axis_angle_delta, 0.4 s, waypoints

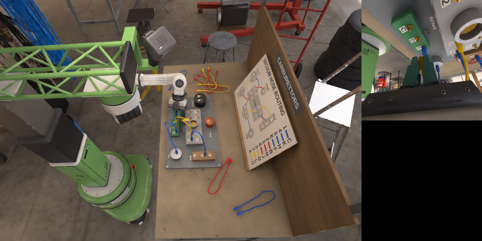R 502 177 116, -14 -52 -84, 97 -26 0, 12. Base. Camera 592 -495 1125, -5 55 -84, 100 0 -7

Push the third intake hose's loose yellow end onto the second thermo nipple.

position: -0.2 0.2 -3.6; rotation: 0.93 0.16 -0.33 0.2; gripper: 0.0
base: 0.0 0.0 0.0
